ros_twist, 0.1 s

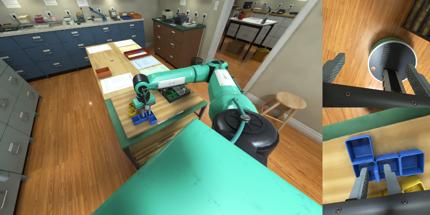R 465 -260 67, -1 1 -100, 25 97 0, 28. L 419 263 253, 0 0 -100, 0 -100 0, 110. Camera 112 -54 569, 48 -45 -75, -68 -73 0

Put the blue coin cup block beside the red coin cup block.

right_twist: {linear: {x: 0.002, y: 0.001, z: -0.008}, angular: {x: 0.00, y: 0.00, z: 0.00}}
right_gripper: {position: 0.028}
left_twist: {linear: {x: 0.000, y: 0.000, z: 0.000}, angular: {x: 0.00, y: 0.00, z: 0.00}}
left_gripper: {position: 0.110}
